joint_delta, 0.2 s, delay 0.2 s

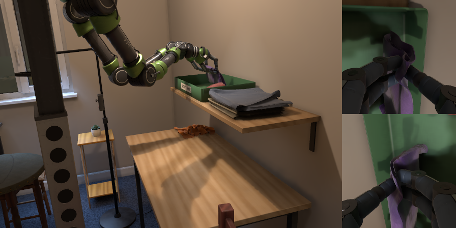R joints -33 31 79 -59 -51 -125, 752 52 464, 64 -11 -76, -75 13 -65, 0, tips 0 -12 145, 12 6 147, -12 5 146. L joints 2 22 94 26 -39 152, 777 197 464, 64 -11 -76, 73 -24 64, 0, tips 0 12 145, 12 -4 146, -12 -3 147. Torso joints 827. Base. Camera -135 -1285 670, 40 88 -27, 90 -43 -6

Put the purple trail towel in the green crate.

R477463550502468491500t500515493i500487494m500488494 L507453558498478502500t500484493i500510495m500513494 B500500500
